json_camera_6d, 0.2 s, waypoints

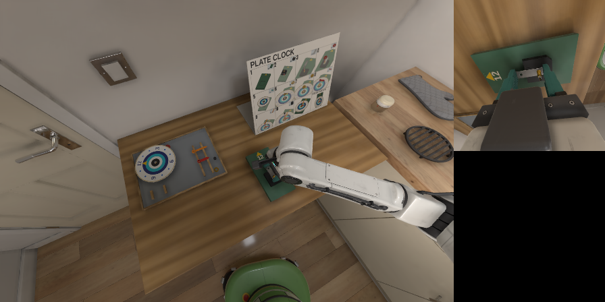R 174 80 583, 0 44 90, 43 81 -40, 54. Base. Head -10 64. Camera 597, 0 -44 -90
{"arm": {"position": [0.174, 0.080, 0.583], "rotation": [0.904, -0.386, 0.185, 0.428, 0.812, -0.396], "gripper": 0.054}, "base": [0.000, 0.000, 0.000], "head": [-0.175, 1.119]}

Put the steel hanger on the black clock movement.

{"arm": {"position": [0.175, 0.080, 0.583], "rotation": [0.904, -0.386, 0.184, 0.428, 0.813, -0.394], "gripper": 0.069}, "base": [0.000, 0.000, 0.000], "head": [-0.175, 1.118]}
